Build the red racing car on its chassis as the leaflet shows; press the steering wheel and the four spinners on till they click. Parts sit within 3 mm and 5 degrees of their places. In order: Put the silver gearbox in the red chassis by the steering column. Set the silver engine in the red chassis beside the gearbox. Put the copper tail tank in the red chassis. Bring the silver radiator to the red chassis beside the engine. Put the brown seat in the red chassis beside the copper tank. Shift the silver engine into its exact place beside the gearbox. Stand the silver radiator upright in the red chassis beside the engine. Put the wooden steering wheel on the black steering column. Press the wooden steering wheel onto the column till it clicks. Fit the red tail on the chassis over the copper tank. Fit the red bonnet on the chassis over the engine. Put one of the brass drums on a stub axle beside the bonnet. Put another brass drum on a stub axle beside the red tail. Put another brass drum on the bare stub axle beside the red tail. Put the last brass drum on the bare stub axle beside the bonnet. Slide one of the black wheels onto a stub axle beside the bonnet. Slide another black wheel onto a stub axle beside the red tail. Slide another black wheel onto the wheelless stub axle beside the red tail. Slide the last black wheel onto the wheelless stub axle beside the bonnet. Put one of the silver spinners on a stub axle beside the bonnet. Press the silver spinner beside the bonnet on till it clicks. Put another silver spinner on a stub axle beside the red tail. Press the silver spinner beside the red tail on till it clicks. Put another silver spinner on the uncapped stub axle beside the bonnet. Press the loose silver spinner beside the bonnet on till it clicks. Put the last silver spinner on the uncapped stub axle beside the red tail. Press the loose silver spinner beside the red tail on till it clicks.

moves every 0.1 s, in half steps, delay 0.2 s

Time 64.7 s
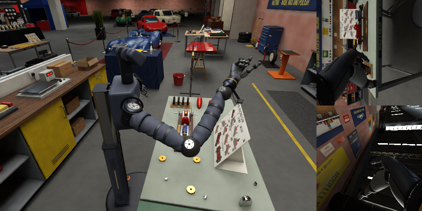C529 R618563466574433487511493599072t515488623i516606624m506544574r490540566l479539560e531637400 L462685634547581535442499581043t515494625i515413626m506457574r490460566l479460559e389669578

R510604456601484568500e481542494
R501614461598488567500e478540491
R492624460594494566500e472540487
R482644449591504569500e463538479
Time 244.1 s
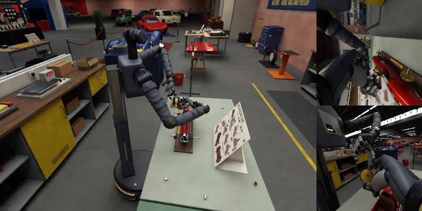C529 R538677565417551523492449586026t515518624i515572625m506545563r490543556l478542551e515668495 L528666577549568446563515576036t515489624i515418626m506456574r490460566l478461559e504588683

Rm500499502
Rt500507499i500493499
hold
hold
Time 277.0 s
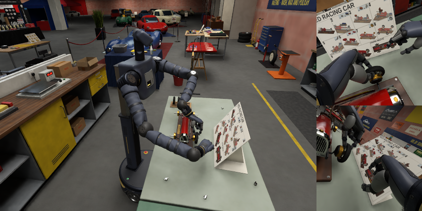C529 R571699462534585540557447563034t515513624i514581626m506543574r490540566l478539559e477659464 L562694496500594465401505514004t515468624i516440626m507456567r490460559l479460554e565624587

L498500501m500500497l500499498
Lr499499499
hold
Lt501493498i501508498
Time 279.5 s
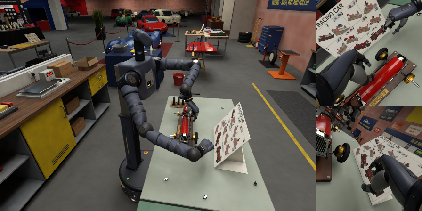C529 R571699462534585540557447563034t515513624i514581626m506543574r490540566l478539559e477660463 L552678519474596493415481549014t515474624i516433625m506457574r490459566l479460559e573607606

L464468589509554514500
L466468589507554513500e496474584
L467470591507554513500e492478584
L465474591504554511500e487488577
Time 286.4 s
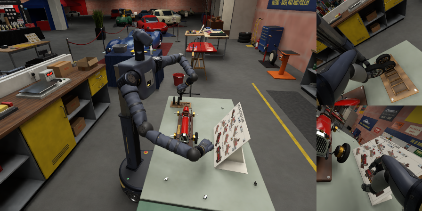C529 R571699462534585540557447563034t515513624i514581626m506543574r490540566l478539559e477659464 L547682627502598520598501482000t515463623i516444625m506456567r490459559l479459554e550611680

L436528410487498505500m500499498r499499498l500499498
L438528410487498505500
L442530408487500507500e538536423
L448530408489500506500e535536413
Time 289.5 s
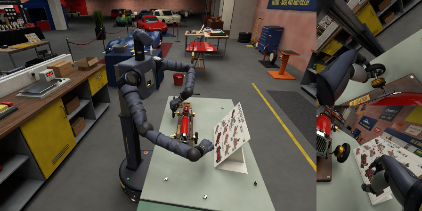C529 R571699462534585540557447563034t515513624i514581626m506543574r490540566l478539559e477659464 L528697579494600501599506485000t515463623i516444625m506455564r490458556l478458551e569625644

L504498501
L508498499
L510500499
L510500499
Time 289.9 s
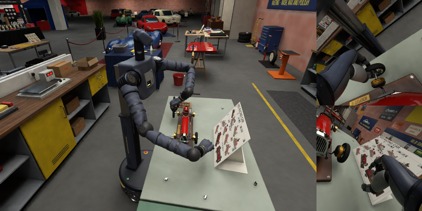C529 R571699462534585540557447563034t515513624i514581626m506543574r490540566l478539559e477659464 L529696579494600501599507485000t516463624i516444625m506455563r490457556l478458551e569625644

hold
hold
hold
Lt501494498i501506498
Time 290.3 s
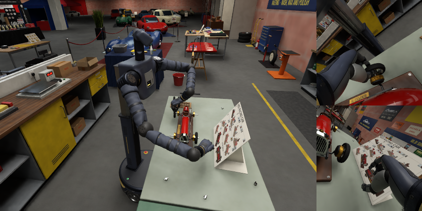C529 R571699462534585540557447563034t515513624i514581626m506543574r490540566l478539559e477659464 L531696579494600501599507485000t516463624i516444625m506455563r490457556l478458551e569625644

Lt499500500i500501500
Lt500502500i500498500
Lt500503500i499497500
Li500497500
hold
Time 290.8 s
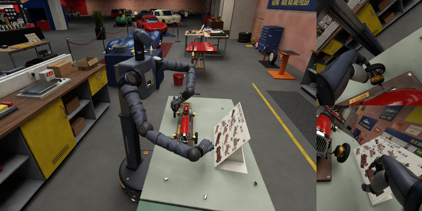C529 R571699462534585540557447563034t515513624i514581626m506543574r490540566l478539559e477659464 L531696579494600501599507485001t516465624i516442625m506455563r490457556l478458551e569625644

Lt500501500i500498500m500500502r500501502l500501501
Lt499502500i499498500m500501505r500502504l500502504
L500498500i499498500m500501504r500501503l500501503
L500494500t499502501m500501507r500501506l501501505
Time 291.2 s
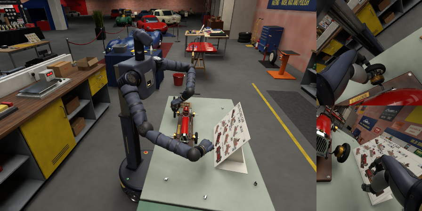C529 R571699462534585540557447563034t515513624i514581626m506543574r490540566l478539559e477659464 L531696579494600501599507485004t516467624i516440625m507455563r490457556l478458551e569625644

L499490498i500499500m500500504r500501505
L499486498m500499504r500500504l500500503
L500488500m500500502r500500502l500500502
Lm500500502r500500502l500500502
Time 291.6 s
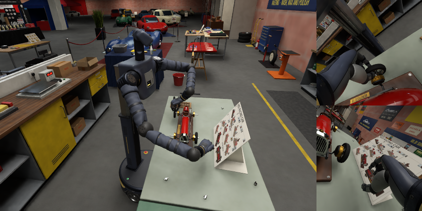C529 R571699462534585540557447563034t515513624i514581626m506543574r490540566l478539559e477659464 L531695578494600501599506485007t515469625i515437625m507457570r490460563l479460557e569624644

Lm500500502
Lm500500502
Ll501501501
Lt500494500i500505500
hold
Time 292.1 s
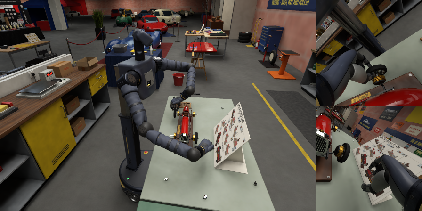C529 R571699462534585540557447563034t515513624i514581626m506543574r490540566l478539559e477659464 L531694579494600501599506485007t515469625i516437625m507457573r490459566l478460559e569624644

Lt500498500i500501500
Lt501494498i501505498l500500499
Lt501488496i502511496m500500497r500500497l500500498
Lt501485495i502514495l501500497
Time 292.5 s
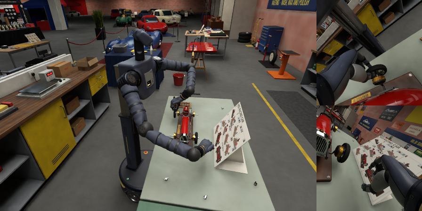C529 R571699462534585540557447563034t515513624i514581626m506543574r490540566l478539559e477659464 L531694579494600501599507485006t515468625i515438626m507457574r490460566l479461560e569624644

Lm500500497r500500497
L504500499t501485495i502515495m500500497r500500497l501499497
L508500499m500500497
L512498498m500500497r500500497l500500498
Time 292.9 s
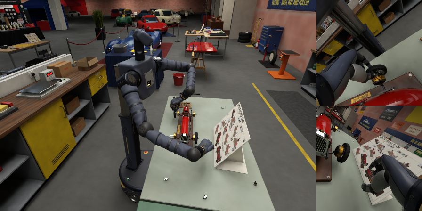C529 R571699462534585540557447563034t515513624i514581626m506543574r490540566l478539559e477659464 L531694579494600501599507485003t515466624i515439625m507456571r490460563l479461557e569624644

L514500497m500500497r500500497l500500498
L512500498
L508500499m500500497r500499497l500499498
hold
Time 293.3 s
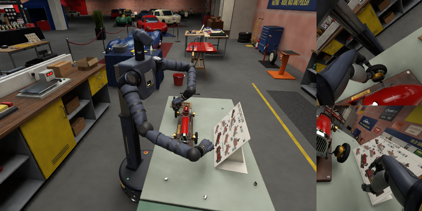C529 R571699462534585540557447563034t515513624i514581626m506543574r490540566l478539559e477659464 L534694578493600501599507485003t515466624i515439625m507456567r490460559l479460553e569624644

L502500499m500500497l500499498
hold
Lt502486495m500499498r500499499l500499499
hold
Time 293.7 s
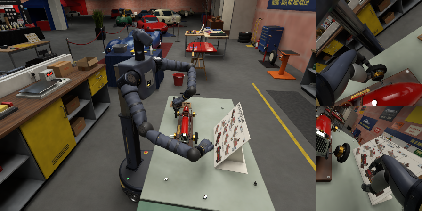C529 R571699462534585540557447563034t515513624i514581626m506543574r490540566l478539559e477659464 L534694578493600501599507485003t515466624i515439625m507456564r490459557l479459552e569624644

Lt502489497i502511497
Lt500496499i500504499
L500498500t500501500i500499500m500501501r500501501l500501500
L498494501t500502500i500498500
L497488499t500503500i500497500
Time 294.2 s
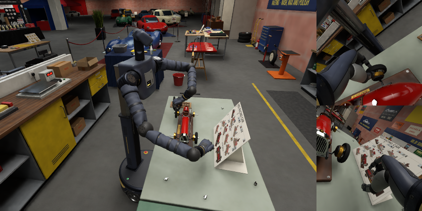C529 R571699462534585540557447563034t515513624i514581626m506543574r490540566l478539559e477659464 L534694578493600501599507485005t515467625i515438626m507455563r490458556l478459551e569624644

L497476499
L499464498t500502500i499500500m500500502r500500502l501500501
L499454498i500501500m500500504r500501504l501501503e504474501
L500452500m499500508l501501506
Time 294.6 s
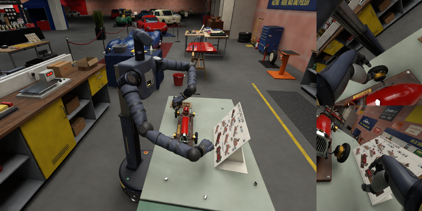C529 R571699462534585540557447563034t515513624i514581626m506543574r490540566l478539559e477659464 L534688578494600501599506485009t514470625i515435626m507456564r490459557l478460551e570622644

L500470500r500500506
hold
Lm500500502l500500502
L500500500m500500502r499500502l500500502
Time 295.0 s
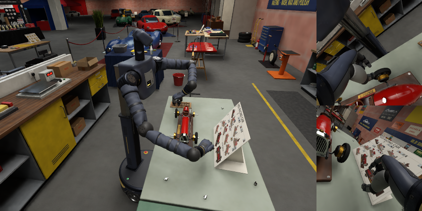C529 R571699462534585540557447563034t515513624i514581626m506543574r490540566l478539559e477659464 L534682577494600501599506486009t514470624i515436626m506457571r491460563l479461557e570618645

L499500504t501504500i500497500m500500502
L504500528502500499500m500500502
L510500556506500498500l500500501
L515498584508502497500t500501500
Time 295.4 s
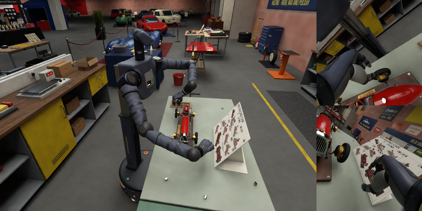C529 R571699462534585540557447563034t515513624i514581626m506543574r490540566l478539559e477659464 L534682578494600501599506485011t515472625i515434626m506457573r490460566l479461559e570618645

L518498604511502496500e467480580
L519498612513502493500e460474583
L520498614514502493500e453478581
L520500614515502495500e446484579
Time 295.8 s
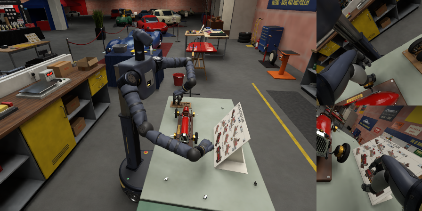C529 R571699462534585540557447563034t515513624i514581626m506543574r490540566l478539559e477659464 L538682598496600508599505485014t515474625i515433626m506457574r490460566l478461559e565615660

L520504614515504495500e443486572
L521510611515504495500
L520516603513502495500
L514528580511502496500
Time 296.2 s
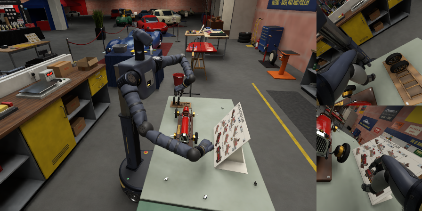C529 R571699462534585540557447563034t515513624i514581626m506543574r490540566l478539559e477659464 L542682624501598518599502483014t515474625i515433626m506457574r490460566l478461560e553611677

L509536554
L505526526504500499500
L503508508
hold
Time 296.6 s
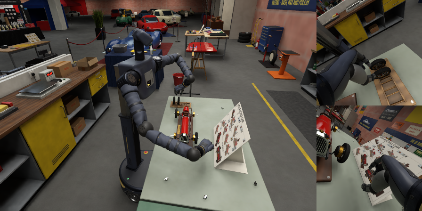C529 R571699462534585540557447563034t515513624i514581626m506543574r490540566l478539559e477659464 L545688640503597524598501482014t515474625i515433626m506457574r490460566l478461560e543611686

hold
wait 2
L502500499
hold
hold
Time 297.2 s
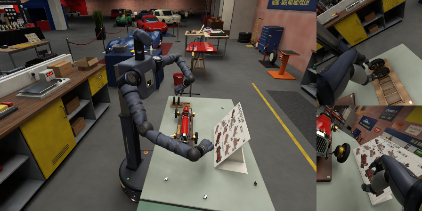C529 R571699462534585540557447563034t515513624i514581626m506543574r490540566l478539559e477659464 L545689640504597524598501482014t515474625i515433626m506457574r490460566l478461560e543611687

hold
L502522506499500498500
L502544512
L502548512
L502544512
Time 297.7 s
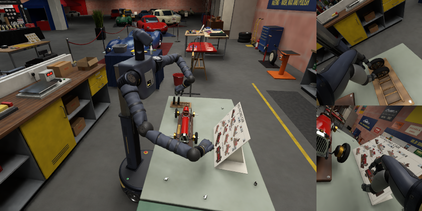C529 R571699462534585540557447563034t515513624i514581626m506543574r490540566l478539559e477659464 L546691641504597524598500482014t515474625i515433626m506457574r490460566l478461560e543611686

L501534510
L500524506
L499514503
L500504500
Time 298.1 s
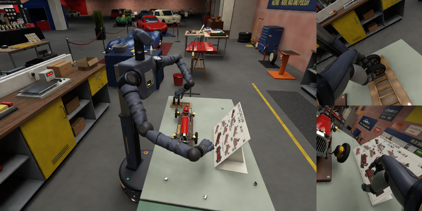C529 R571699462534585540557447563034t515513624i514581626m506543574r490540566l478539559e477659464 L546700643504597524598500482014t515474625i515433626m506457574r490460566l478461560e544614685

hold
hold
Lt500494500i500506500
L498498501
Lt500494500i500506500
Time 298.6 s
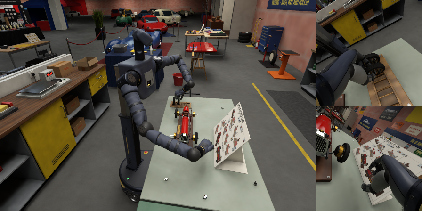C529 R571699462534585540557447563034t515513624i514581626m506543574r490540566l478539559e477659464 L546702644504597524598500482014t515474625i515433626m506457574r490460566l478461560e545614685

Lt500495500i501506500
Lt500495500i501506500
Lt500495500i501506500
Lt500497500i500505500
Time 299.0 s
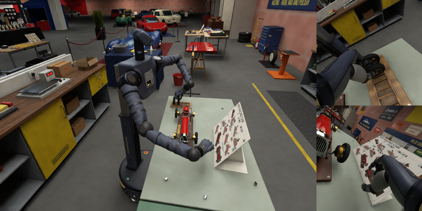C529 R571699462534585540557447563034t515513624i514581626m506543574r490540566l478539559e477659464 L546702644505597524598500482003t515467625i516441626m506457574r490460566l478461560e544614685

Lt500495498i500507498m500500499
Lt501489496i502512495m500500497r500500497l501500497
Lt502485494i503515493
L500496500t501485495m500500497
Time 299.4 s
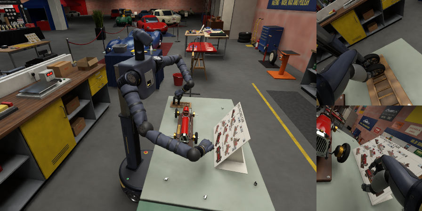C529 R571699462534585540557447563034t515513624i514581626m506543574r490540566l478539559e477659464 L546702644505597524598500482000t515465624i516444626m506457573r490460565l478461559e544614685

L500480500i502515494m500500497r500500497l501499498
L500460500m500500497l501499498
L500438500m500500497r500500497l500500498
L496422495500498500500m500500497r500500497l500500498
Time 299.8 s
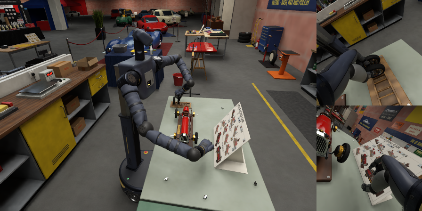C529 R571699462534585540557447563034t515513624i514581626m506543574r490540566l478539559e477659464 L546699644504597524598500482000t515463624i516444625m506456570r490460562l479460556e544613686

L482428466510486499500
L465444438520474497500m500500497r500499497l500499498e540498469
L459462428530466494500e557502452
L459472432535460492500m500500497l500499498e559504445
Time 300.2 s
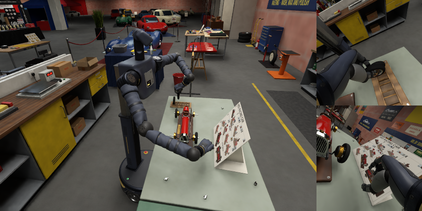C529 R571699462534585540557447563034t515513624i514581626m506543574r490540566l478539559e477659464 L543684639504596529599499490000t515463624i516444625m506456567r490460559l479460554e541610688

L460474442537460491500
L465472455536460487500t502486496m500499498r500499499l500499499
L474470463534462482500
L482468466533462480500
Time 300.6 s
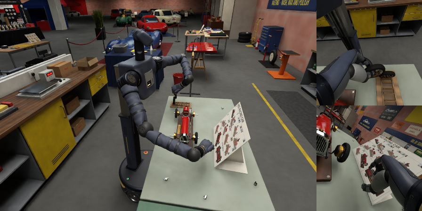C529 R571699462534585540557447563034t515513624i514581626m506543574r490540566l478539559e477659464 L534676626499585553598491517000t515463624i516444625m507456564r490459557l478459552e553611677

L491466469530462477500r500499499
L500466470529462475500
L506468470526460472500
L511472473523460468500e514474480
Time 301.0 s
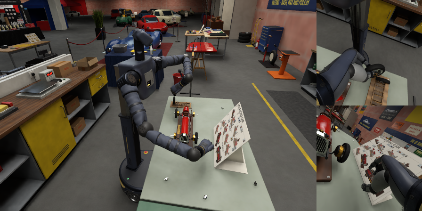C529 R571699462534585540557447563034t515513624i514581626m506543574r490540566l478539559e477659464 L531668619494570571586468539000t515463624i516444625m507455563r490458556l478458551e560610669

L518474472518460468500e509468484
L522476473516460467500
L527480473513460466500
L530484472509460465500
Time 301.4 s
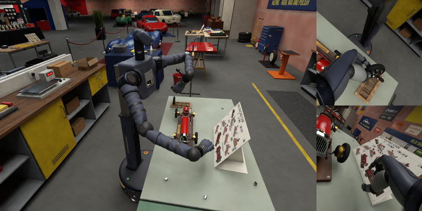C529 R571699462534585540557447563034t515513624i514581626m506543574r490540566l478539559e477659464 L534662613486560579561443555000t515463624i516444625m507455563r490458556l478458551e563604665

L535486473506460464500
L539490473504460464500
L542494474502458465500
L544498474500458466500
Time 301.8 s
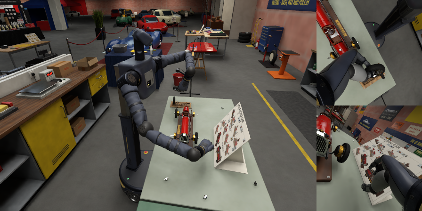C529 R571699462534585540557447563034t515513624i514581626m506543574r490540566l478539559e477658464 L541658607477560577524427564000t515463624i516444625m507455563r490458556l478458551e563600663

L546502475499458467500
L550506474497458467500
L553512475494458466500e499492498
L554516474492458467500e500490494
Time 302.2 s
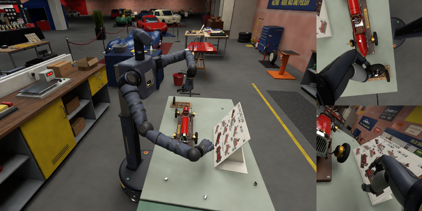C529 R571699462534585540557447563034t515513624i514581626m506543574r490540566l478539559e477658464 L551659601470567568483426565000t515463624i516444625m507455563r490458556l478458551e563597663

L556520472492458467500
L558524471490458467500
L559530470488458466500
L561538468486458467500
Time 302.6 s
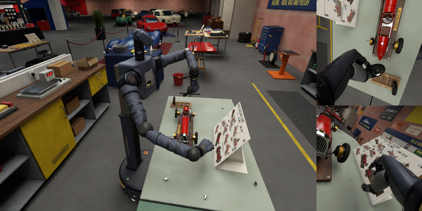C529 R571699462534585540557447563034t515513624i514581626m506543574r490540566l478539559e477659464 L563663594468578554445439557000t515463624i516444625m507455563r490458556l478458551e563596662

L560546466483460466500
L559554464482462466500
L553562460477466466500
L548570455475468465500e517540471
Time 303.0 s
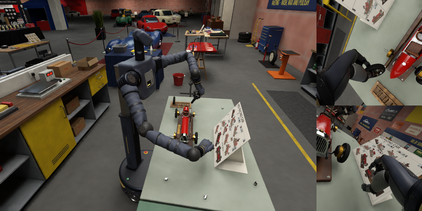C529 R571699462534585540557447563034t515513624i514581626m506543574r490540566l478539559e477659464 L577673586475591535417462540000t515463624i516444625m507455563r490458556l478458551e565599659

L536576451472472463500
L520576448471478466500
L496564459473486473500
L479546471479492482500
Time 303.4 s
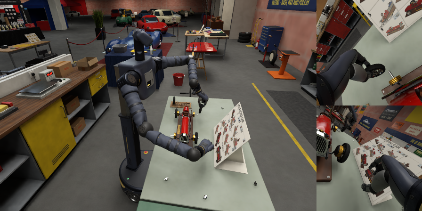C529 R571699462534585540557447563034t515513624i514581626m506543574r490540566l478539559e477659464 L588688575495599512403492523000t515463624i516444625m507455563r490458556l478458551e569608652

L480524486488496490500
hold
hold
hold
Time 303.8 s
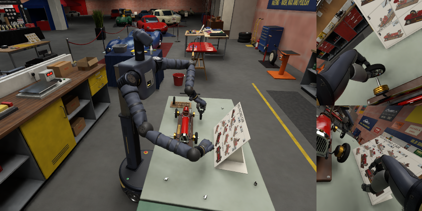C529 R571699462534585540557447563034t515513624i514581626m506543574r490540566l478539559e477659464 L586697569506600499402506517000t515463624i516444625m507455563r490458556l478458551e569619648

L492500501500496500500
L484498502501492502500
L484498502
L487500500500498500500
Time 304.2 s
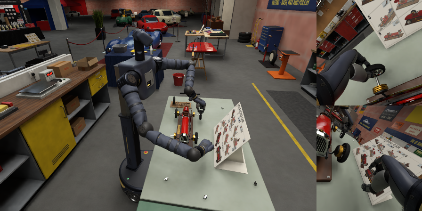C529 R571699462534585540557447563034t515513624i514581626m506543574r490540566l478539559e477659464 L584697569506600499401506515000t515463624i516444625m507455563r490458556l478458551e569619648

L490500501e502494495
L492500501e502494499
L492500501
L491500503
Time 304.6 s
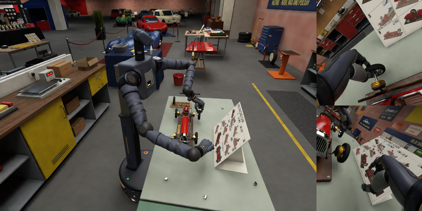C529 R571699462534585540557447563034t515513624i514581626m506543574r490540566l478539559e477659464 L582696569506600500401506514000t515463624i516444625m507455563r490458556l478458551e569619647

hold
hold
hold
L496500501
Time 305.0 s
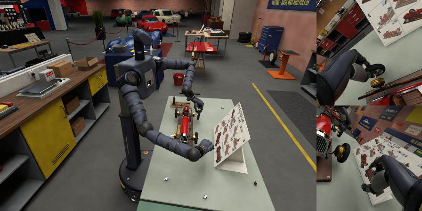C529 R571699462534585540557447563034t515513624i514581626m506543574r490540566l478539559e477659464 L580697570506600500401506514000t515463624i516444625m507455563r490458556l478458551e569620647

L492498501
L490498501
L490500501
hold
hold
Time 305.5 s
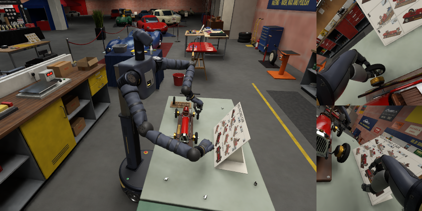C529 R571699462534585540557447563034t515513624i514581626m506543574r490540566l478539559e477659464 L579696570506600500401506514000t515463624i516444625m507455563r490458556l478458551e569620647

Lt503486495i502514495r500499500
hold
Lt502490496i502511496
Lt501497499i501504499r500501500
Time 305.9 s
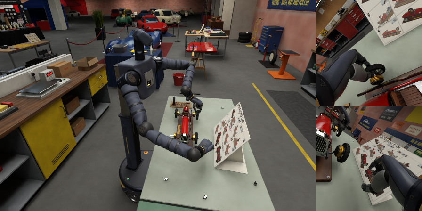C529 R571699462534585540557447563034t515513624i514581626m506543574r490540566l478539559e477659464 L578697570505600500401505514000t515463624i516444626m507455563r490457556l478458551e569620647

Lt500501500i500499500
Lt500502500i500498500
Lt499503500i499497500
Lt500504500i499496500
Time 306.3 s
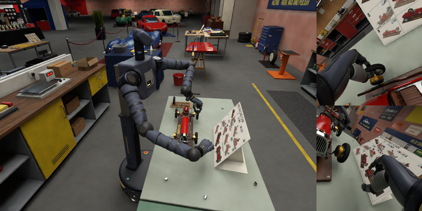C529 R571699462534585540557447563034t515513624i514581626m506543574r490540566l478539559e477659464 L578697570505600500401505514001t515465624i516443626m507455563r490458556l478458551e569620647

Lt500504500i499495500m500501505r500501504l501502502
L498500501t500502500m500501504l500501502
Lm500501508r500501507l501502505
Ll500501504
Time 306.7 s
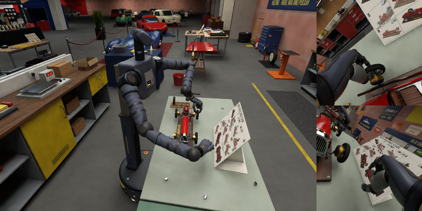C529 R571699462534585540557447563034t515513624i514581626m506543574r490540566l478539559e477659464 L578697570506600500401506514006t515468624i515438626m507456565r490459558l478459552e569620647

Lt500502501m500499504r500501504
L500496500m500500502r500500502l500500502
L500492500m500500502r500500502
L500488500t500502500l500500502
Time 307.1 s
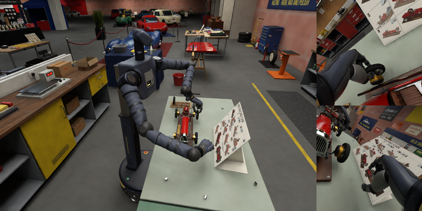C529 R571699462534585540557447563034t515513624i514581626m506543574r490540566l478539559e477659464 L578696570505600500401505514006t515468624i515437626m507456571r490460564l478461557e569620647

L498486501m499500502
L500490500
Lt500499500l501500501
hold
